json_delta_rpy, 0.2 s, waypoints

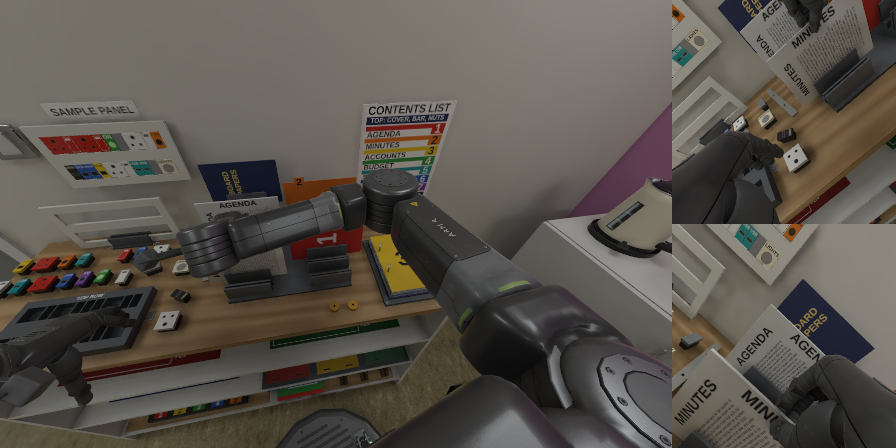R 511 34 175, 29 -7 -95, 95 -10 30, 0, tips 15 41 123, 20 54 125, 3 53 124, -13 51 122, -27 51 110. L 360 269 143, 0 0 -100, -94 34 0, 96, tips 15 12 123, 21 -106 124, 4 -106 125, -13 -107 122, -28 -104 102. Base. Camera 77 -32 579, 67 -31 -67, -41 -91 1

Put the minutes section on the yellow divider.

{"right": {"position": {"x": 0.0, "y": 0.0, "z": 50.0}, "rotation": {"roll": 2.8, "pitch": 9.1, "yaw": -0.7}, "thumb": {"thumb_x": 4.7, "thumb_y": 33.8, "thumb_z": -18.9}, "index": {"index_x": -0.8, "index_y": -22.0, "index_z": -11.0}, "middle": {"middle_x": 1.5, "middle_y": -8.3, "middle_z": -4.4}, "ring": {"ring_x": 1.5, "ring_y": -6.5, "ring_z": -2.8}, "little": {"little_x": -0.1, "little_y": 0.6, "little_z": 0.0}}, "left": {"position": {"x": -0.1, "y": -0.3, "z": -0.1}, "rotation": {"roll": 0.1, "pitch": -0.1, "yaw": 0.0}}, "base": {"forward": 0.1, "left": -0.6, "turn_left": 0.0}}
